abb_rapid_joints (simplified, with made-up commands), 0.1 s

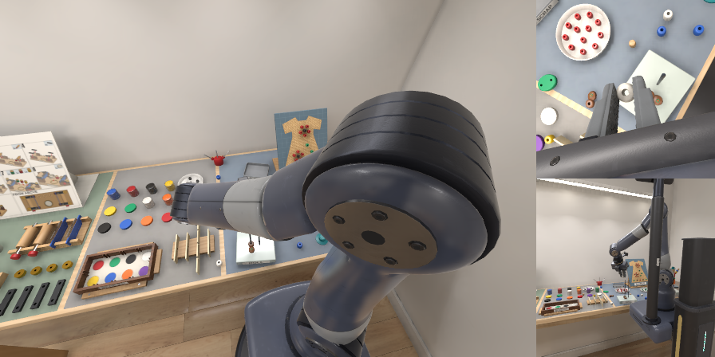R joints -48 12 112 -36 65 -65, 348 139 191, 36 -40 -84, -75 -66 0, 18. Torso joints 476. Base. Camera 17 138 700, 66 -14 -74, -21 -98 0
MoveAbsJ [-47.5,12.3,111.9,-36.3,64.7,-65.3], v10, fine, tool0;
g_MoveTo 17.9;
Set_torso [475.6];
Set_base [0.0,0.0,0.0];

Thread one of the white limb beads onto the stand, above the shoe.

MoveAbsJ [-49.8,10.4,114.4,-35.5,66.1,-62.6], v200, fine, tool0;
g_MoveTo 10.0;
Set_base [0.0,0.1,0.0];
